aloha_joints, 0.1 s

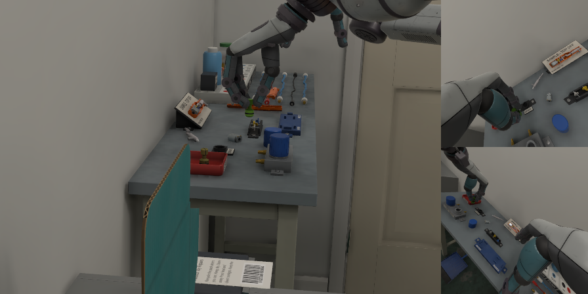R joints 112 69 -45 134 -105 98 -123, 593 -279 200, 0 0 -100, 100 0 0, 119, tips 21 -14 152, 30 130 154, 6 130 155. L joints 150 32 -108 103 76 -59 61, 809 3 121, 1 0 -100, -96 28 0, 3, tips 22 -45 152, 34 -67 155, 9 -69 154. Torso joints 283. Base. Camera 1140 1418 418, -18 -95 -27, -98 18 3
[2.612, 0.565, -1.889, 1.789, 1.327, -1.035, 1.056, 0.02, 0.022, -0.045, 0.152, 0.034, -0.067, 0.155, 0.009, -0.069, 0.154, 1.955, 1.200, -0.788, 2.332, -1.827, 1.715, -2.148, 1.00, 0.021, -0.014, 0.152, 0.030, 0.130, 0.154, 0.006, 0.130, 0.155, 0.283, 0.000, 0.000, 0.000]

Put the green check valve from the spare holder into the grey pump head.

[2.640, 0.638, -1.903, 1.916, 1.305, -1.052, 1.109, 0.00, 0.022, -0.054, 0.149, 0.033, -0.063, 0.153, 0.009, -0.064, 0.152, 1.958, 1.198, -0.787, 2.330, -1.827, 1.718, -2.149, 1.00, 0.021, -0.014, 0.152, 0.030, 0.130, 0.154, 0.006, 0.130, 0.155, 0.282, 0.000, 0.000, 0.000]
